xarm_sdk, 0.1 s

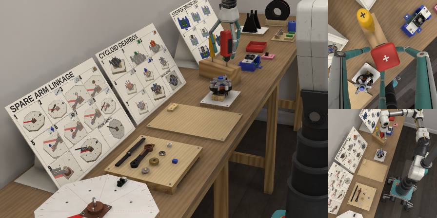R 454 -370 135, 8 -13 -99, -97 -22 -5, 86, tips 0 -50 200, 43 25 200, -42 25 200. Camera -207 1316 770, 46 -77 -44, -87 -48 -6
arm.set_servo_cartesian([454.1, -370.1, 135.4, -177.3, -8.1, -77.8])
arm.set_gripper_position(419)
arm.move_thumb(0.0, -49.6, 199.8)
arm.move_index(42.9, 24.7, 199.6)
arm.move_middle(-42.5, 24.9, 199.6)

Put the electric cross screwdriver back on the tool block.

arm.set_servo_cartesian([460.6, -379.7, 162.8, -178.1, -6.1, -77.7])
arm.set_gripper_position(418)
arm.move_index(42.6, 24.6, 199.6)
arm.move_middle(-42.8, 25.0, 199.5)
